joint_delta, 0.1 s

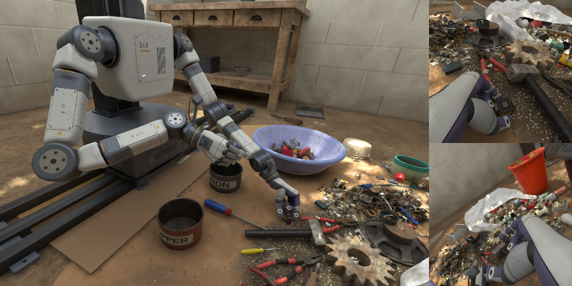R joints 18 33 -50 122 -22 -58 134, 546 -63 275, 60 70 -39, 77 -64 3, 34, tips 15 13 124, 15 80 125, 6 44 75, -10 40 66, -21 39 60. L joints 34 4 -37 45 8 -21 74, 706 39 20, 27 -60 -75, -91 -42 0, 13, tips 15 -27 125, 15 -66 126, 6 -44 74, -10 -40 66, -21 -39 60. Torso joints 40. Base. Camera 764 -627 577, -45 79 -42, 86 51 5

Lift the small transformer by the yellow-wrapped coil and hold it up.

R500500500500500500500501t500500500i500500500m500500500r500500500l500500500 L500500500500500500500487t502476492i504527490m500500497r500500497l500500497
